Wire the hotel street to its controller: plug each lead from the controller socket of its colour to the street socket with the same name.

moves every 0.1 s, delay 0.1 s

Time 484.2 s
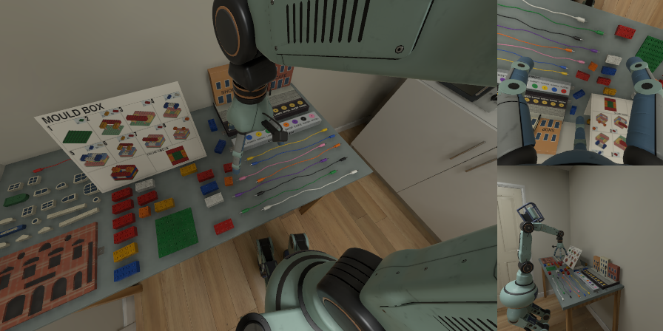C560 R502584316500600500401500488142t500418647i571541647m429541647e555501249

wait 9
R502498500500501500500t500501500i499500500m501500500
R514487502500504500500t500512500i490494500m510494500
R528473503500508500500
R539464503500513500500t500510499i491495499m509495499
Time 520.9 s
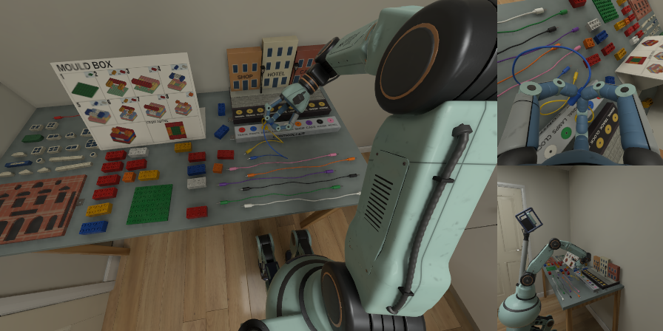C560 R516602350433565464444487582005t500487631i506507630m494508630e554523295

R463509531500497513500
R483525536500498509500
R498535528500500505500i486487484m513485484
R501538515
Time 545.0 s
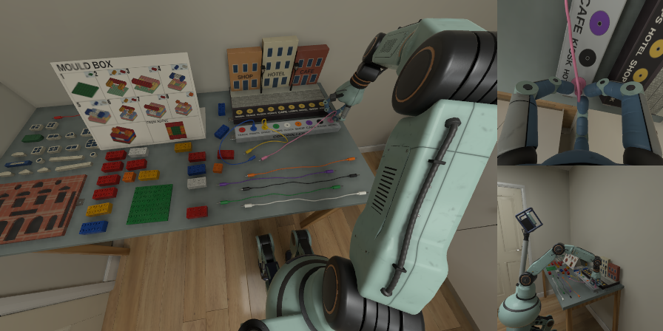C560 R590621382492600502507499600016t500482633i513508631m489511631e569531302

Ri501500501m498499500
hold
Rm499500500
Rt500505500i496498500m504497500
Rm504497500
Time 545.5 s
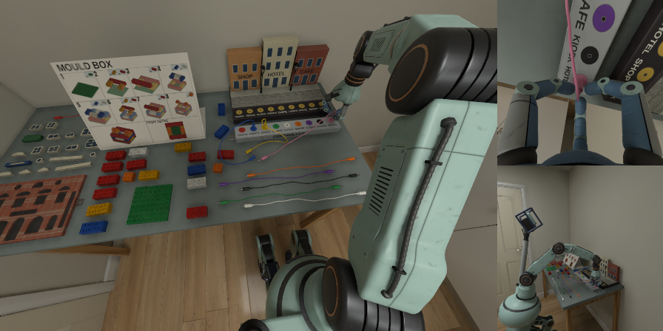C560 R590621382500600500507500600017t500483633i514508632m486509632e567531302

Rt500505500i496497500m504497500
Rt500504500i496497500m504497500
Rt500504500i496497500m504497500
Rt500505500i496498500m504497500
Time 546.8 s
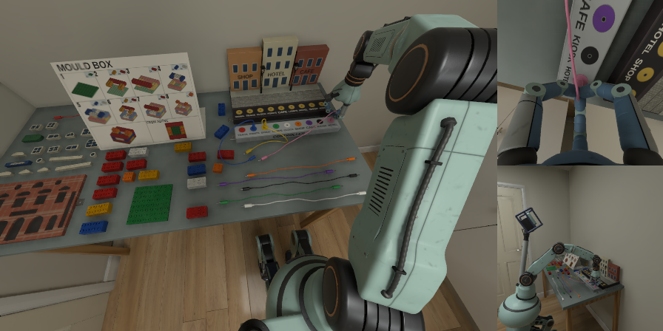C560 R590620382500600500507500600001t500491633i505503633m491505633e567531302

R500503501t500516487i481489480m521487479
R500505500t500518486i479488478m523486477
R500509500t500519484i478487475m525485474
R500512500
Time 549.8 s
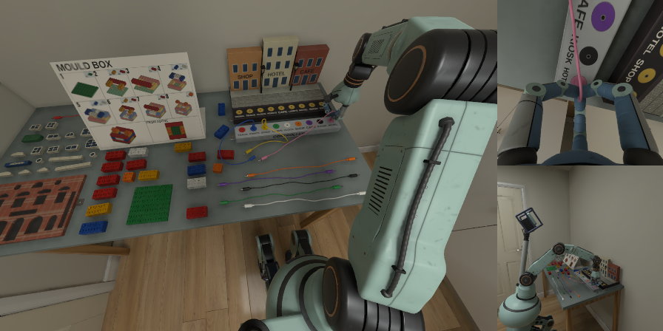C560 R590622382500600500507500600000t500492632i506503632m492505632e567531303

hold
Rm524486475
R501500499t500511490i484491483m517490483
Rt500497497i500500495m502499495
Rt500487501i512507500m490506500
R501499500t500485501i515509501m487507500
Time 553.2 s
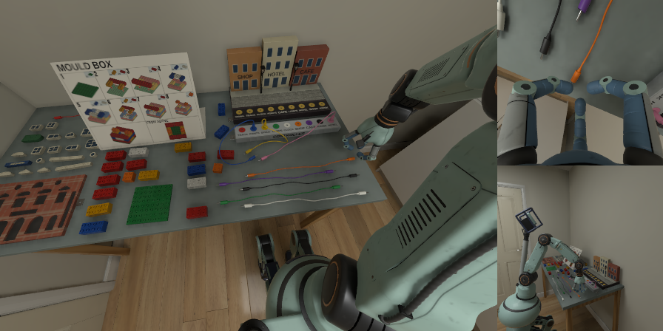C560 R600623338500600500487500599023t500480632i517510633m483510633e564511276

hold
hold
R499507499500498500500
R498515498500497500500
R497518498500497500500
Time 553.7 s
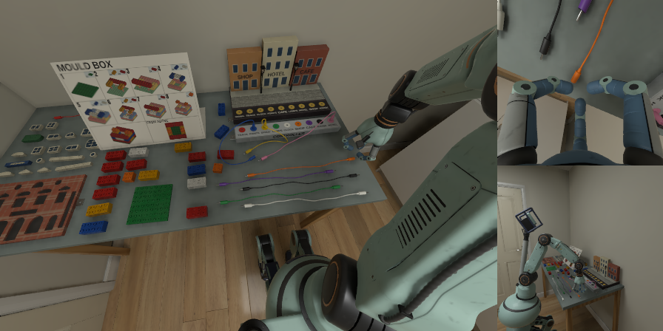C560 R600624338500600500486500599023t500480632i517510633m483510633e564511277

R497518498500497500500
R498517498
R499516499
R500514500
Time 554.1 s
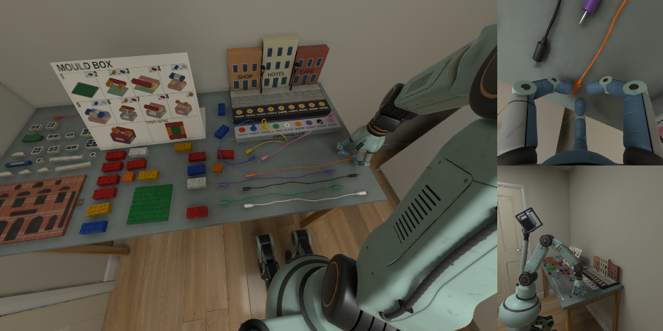C560 R599632337500600500482500598023t500480632i517510633m483510633e565513280

R500510500
hold
hold
hold
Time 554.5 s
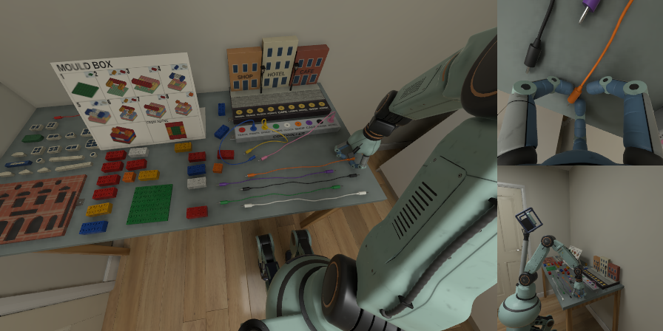C560 R599636337500600501482499598023t500480632i517510632m483510632e566514282

Rt500505501i496498501m504498501
R500501500
R500498500t500505500i496498500m504498500
R500494500t500500499i499499499m501499499
R500489500t500503498i496497497m504497497
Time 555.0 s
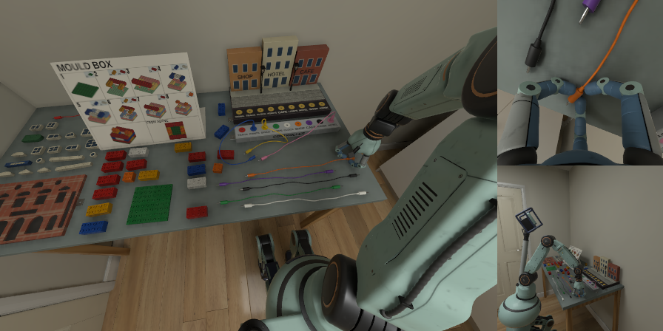C560 R599635337500600500482500598015t500485633i513508633m486509633e566514282

R500486500t500505497i493496496m506496496
R500484500i493496496m507495496
R500485500t500505497
R500490500t500505497
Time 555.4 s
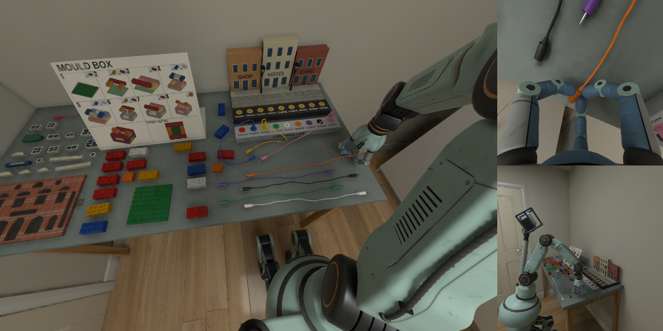C560 R599629337500600500482500598009t500485632i509507630m490507631e565512279

hold
hold
hold
hold
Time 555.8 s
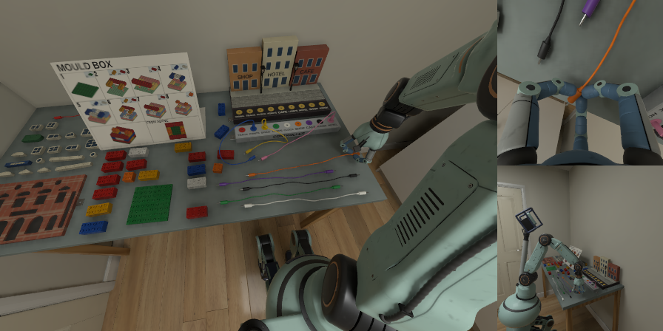C560 R599627337500600500482500598008t500486632i508507630m491507631e564511278

hold
R500484500t500509495i493493494m508492493
R498467501500500502500t500514491i486489488m514489487
R490456504501501507500t500516490i485489486m516488485
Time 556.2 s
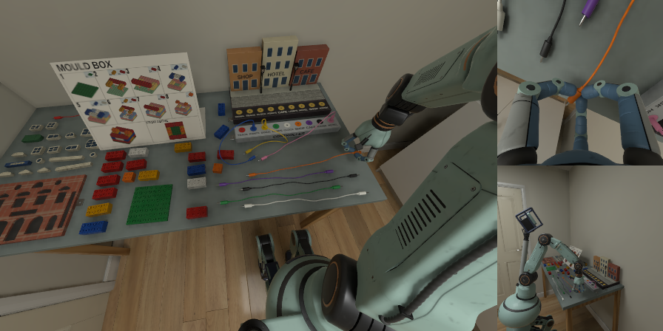C560 R599623337500600500482500598007t500486632i507506630m492507630e564511276

R480455509502502514500t500516489i486488486m514487485
R467467516503502519500t500516490
R456482522504502522500t500515490
R452492524504502523500m514486484
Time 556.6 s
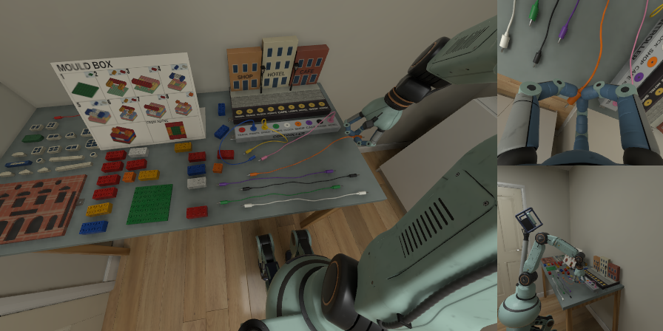C560 R587607342479598504485493599005t500487631i506507630m494508630e562508271

R454496522504502524500
R455497522504503525500
R456498522504503525500
R455499523504502524500
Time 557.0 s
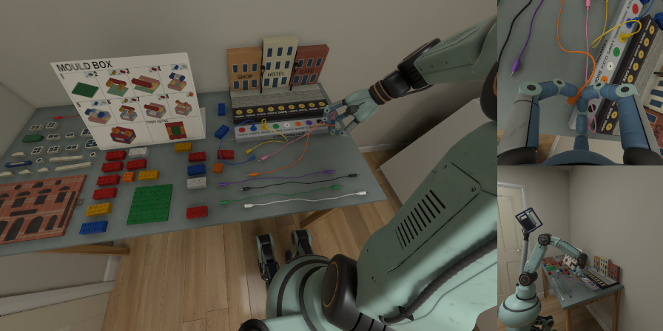C560 R567604352447584511493483598005t500487631i506507630m494508630e563511276

R456499525504502524500i486486485m513485484
R461499535504502524500
R472502544503502522500
R485518543502502517500
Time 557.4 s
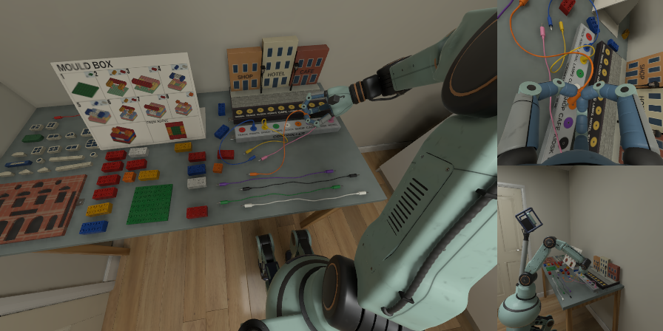C560 R549602365423562516502477597005t500487631i506507630m493507631e566517286

R496533534502502511500
R500537519501501506500
R500534506
R500524500t500514492i488487487m512486486
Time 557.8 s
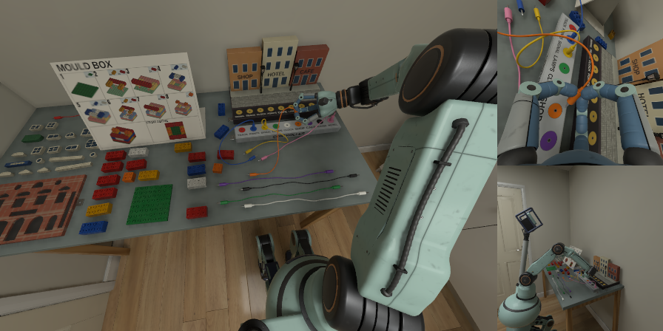C560 R546614377415550517506477597005t500487631i506507630m493507631e571530301

R500513500t500510495i492489491m508488490
R500506500
R500504500t500512493
hold
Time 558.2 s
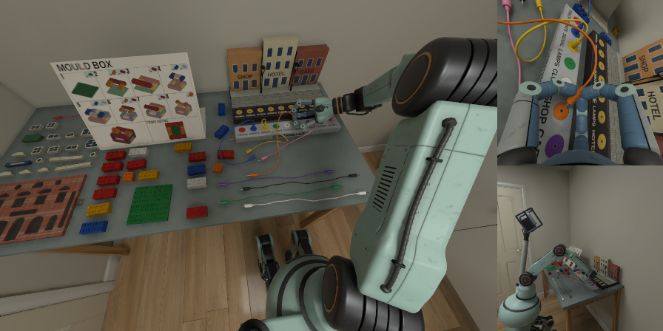C560 R546619377415550518507476597005t500486632i506506630m493507631e572534304

hold
hold
hold
Ri493489491m507487490
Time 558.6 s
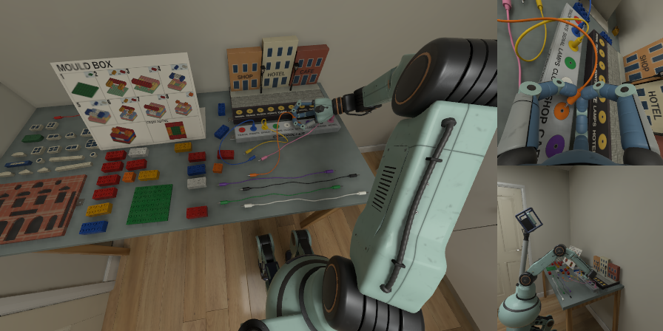C560 R546620377415550518507476597005t500487632i506506630m493507631e572534304

hold
hold
hold
hold
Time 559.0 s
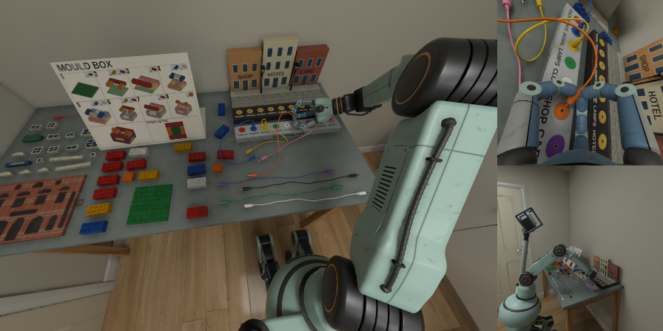C560 R546620377415550518507476597005t500486632i506506630m493507631e572534304

hold
hold
hold
R503501499
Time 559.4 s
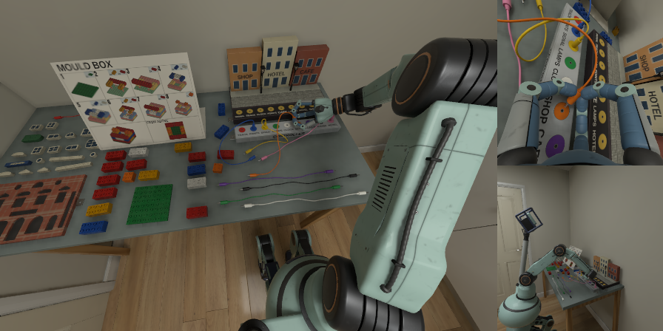C560 R546620377415550518507476597005t500486632i506506630m493507631e572534304

R505502498
R504502499
R501503500
R500503501t500513492i494488491m506486490
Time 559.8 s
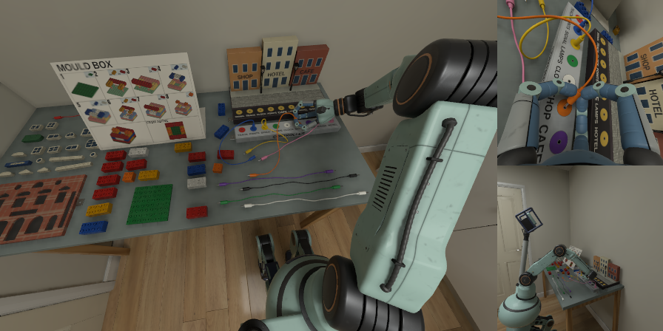C560 R548620377415550518507476597005t500486632i506506630m493507631e573534304

R500502502
R501502501
R501503500t500512493
hold
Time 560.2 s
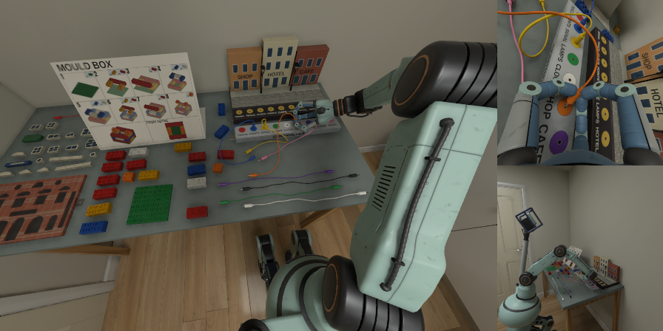C560 R548622377415550518507476597005t500486632i506506630m493507631e573535305

hold
hold
hold
hold
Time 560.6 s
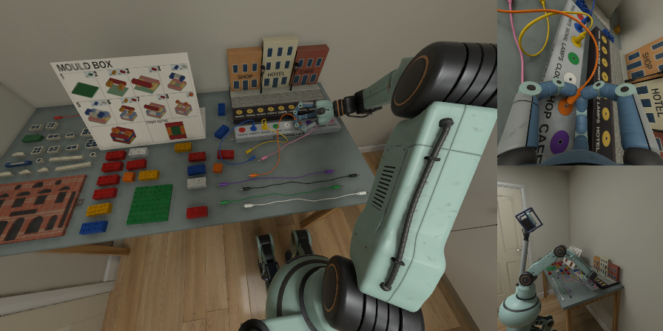C560 R548622377415550518507476597005t500486632i506506630m493507631e574535305

hold
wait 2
R503501500499501499500t500509495i496489493m504488492
R506501501497502498500t500508496i497490495m502489494
R508500501495503498500i497491495
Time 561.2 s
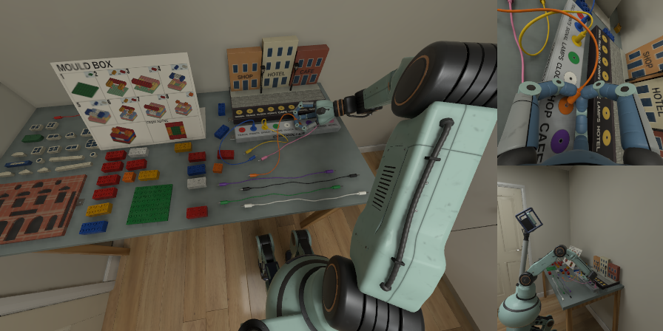C560 R549622377416551518507477597006t500486632i507506630m493507631e574535305

R508501501495503497500i496491494
R508502500494503494500t500510494i495491493m503489493
R509502500494503492500t500512493i490495492m508493492
R509503500494503490500
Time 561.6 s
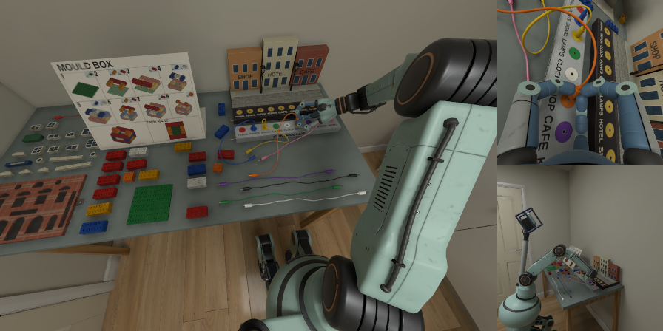C560 R552622378420557517510485598008t500484634i510504631m494507630e574534304

R507504501494503489500i489496492m506493494
R503504501495501489500i488495492m503494497
R500504501497500489500
R500504501498500490500
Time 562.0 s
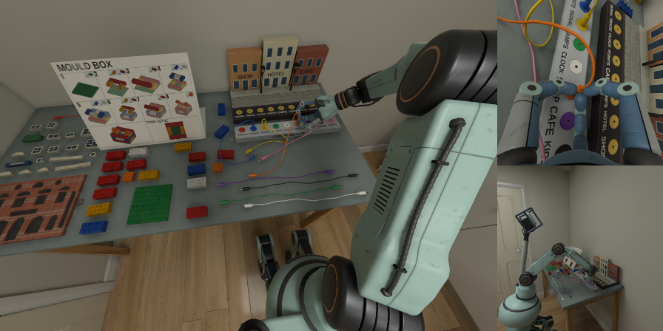C560 R554622378430570514511491599005t500486634i511507632m497503626e571531302

R500505501499500491500
hold
hold
hold
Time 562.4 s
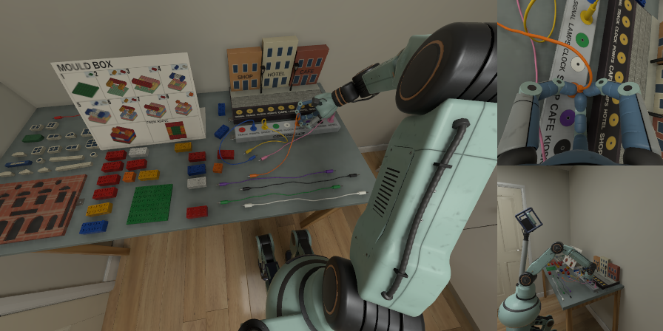C560 R554623378437576514510491599005t500486634i511507632m497503626e568529300

hold
hold
R499504501t500510494i489491491m502498500
hold
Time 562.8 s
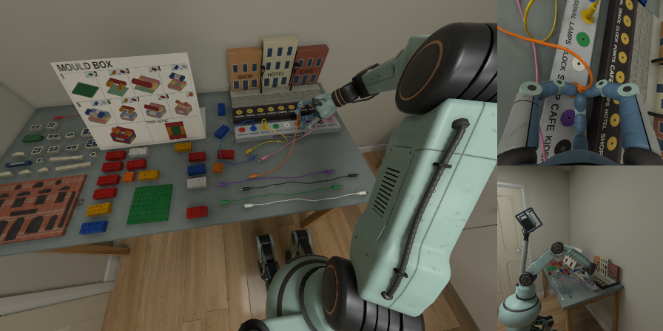C560 R554623378437576514510491599004t500487633i510509633m497502625e568529300

hold
hold
hold
hold
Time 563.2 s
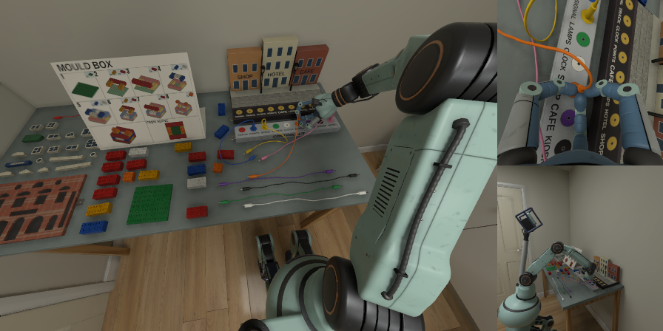C560 R554623378437576514510491599004t500487633i510509633m497502626e568529300

hold
R501502501500500505500t500511493i488488489m504498500
R502501501500500509500t500513492i486487486m506497498
Rt500513491i485486485
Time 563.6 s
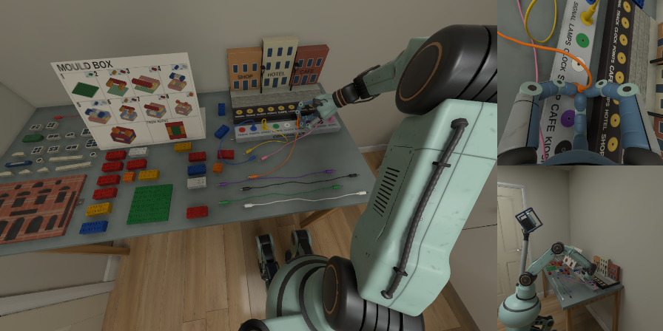C560 R554623377433573513511492599004t500487633i510509633m497502626e569529301

R501502501500500502500m506497497
R500503501
R500504501
Ri486486485m505498498
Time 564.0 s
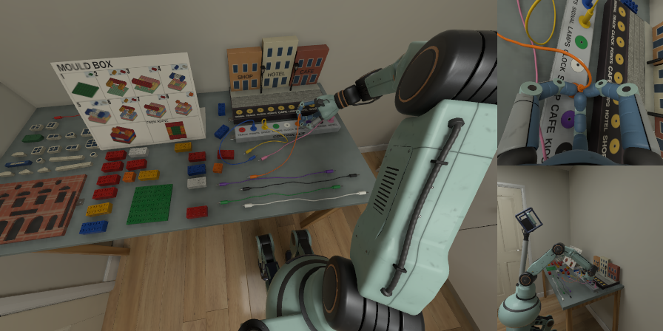C560 R554623377430571513511492599003t500487633i509509633m498501625e571531302

Rt500512492i488485486m501500502
Rt500511493i489484486m498502504
Rt500510493i490484487m497503505
Rt500510494i491484488m496503506
Rt500507495i491491491m497503504
R501502501t500503498i498496497m499501501
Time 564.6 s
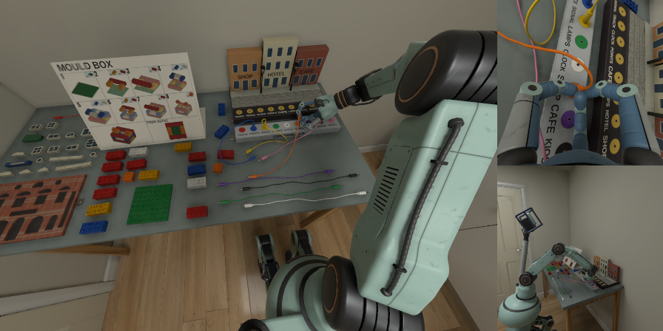C560 R554623377431571513511492599002t500487633i508509633m501500624e571531302

R500500501t500499500i501501500m499500500
R500500501500500496500t500497500i503502500m497501500
R499499500498500490500t500495500i505503500m496503500
R497497499495500479500t500494500i506501500m490506505
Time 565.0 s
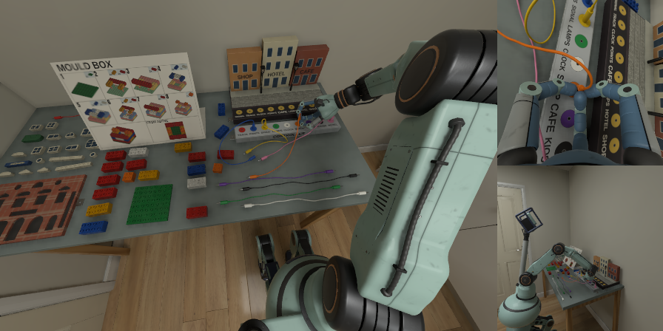C560 R554623378432572513511492599003t500486633i509510633m500500624e570531301

R496495499494500469500t500498500i504499500m489506507
R495493499493499462500i502498500m490505507
R495492500493500460500i501498500m492504506
R497492501495500469500t500501500m496502503
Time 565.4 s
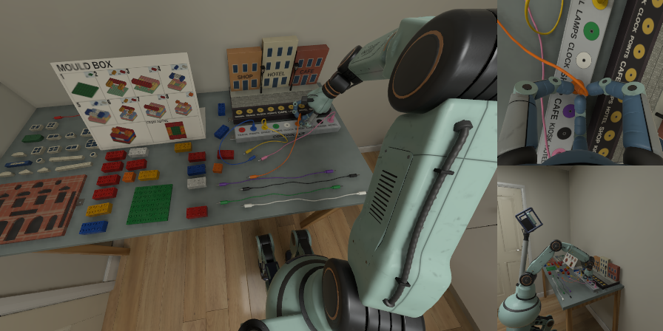C560 R554622377467594505508497600016t500482633i515510633m490506630e560524297

R499493501496500479500
R500497500498500489500
hold
R500500500
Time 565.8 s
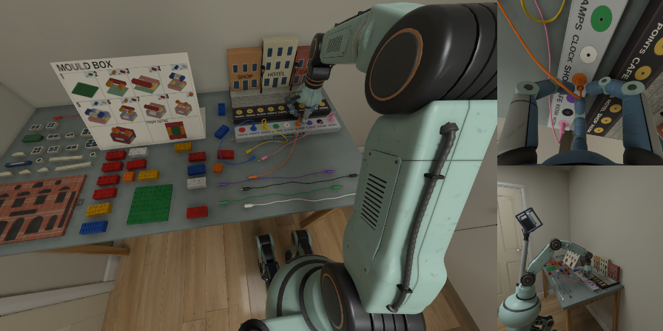C560 R554620377500600500508500600018t500482633i515509633m486508632e553524296

hold
Rt500506499i495497499m504498500
R499502500
R500503500t500505500m504498500
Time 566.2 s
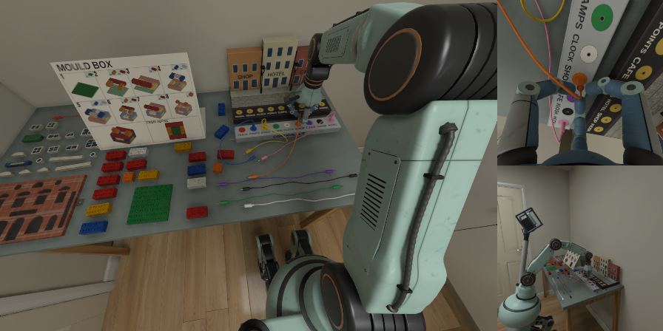C560 R554620377500600500508500600014t500485633i513508633m487507633e553524296

R500503500t500504500i496497500m504497500
R500502500t500504500i496498500m504497500
R500503500t500505500i496498500m504497500
R500504500t500499500i501500500m505498500
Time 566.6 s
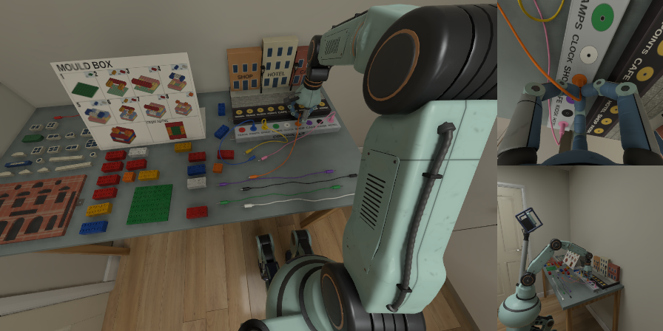C560 R554621377500600500508500600003t500491633i509505632m492504633e553524297

R500507500t500503498i496497497m504498497
R500512500t500510493i486492489m514492489
R500514500t500517488i478488480m520489480
R499515500t500519485i476486476m523487476
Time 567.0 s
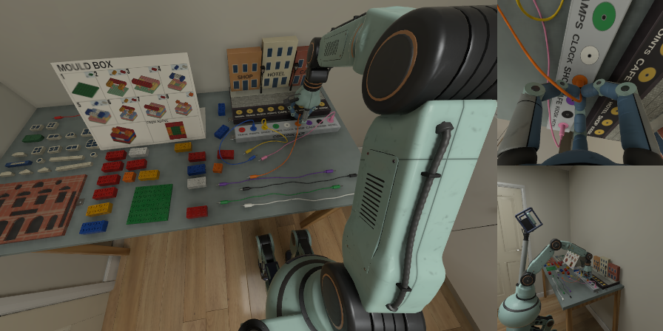C560 R554622377500600500508500600002t500491632i509505632m494504632e552524298

R499514500
R499514501
R499514501
hold
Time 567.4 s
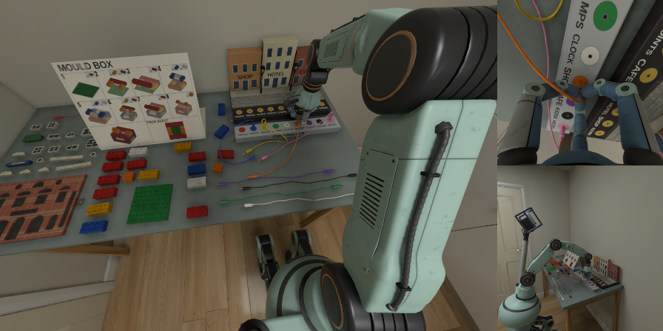C560 R554623377500600501508499600002t500491631i509506631m493504631e552525298

hold
R499506501
R499499501
R499498501
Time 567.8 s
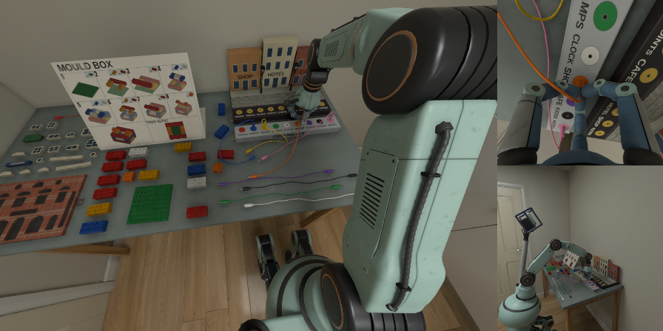C560 R554622377500600500508500600002t500491632i509505632m494504632e553525298

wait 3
Rt500511489i483490483m516491483
Rt500497497i498498495m500500495
R499500501t500487501i510505500m488507500
Rt500485502i512507501m486509501
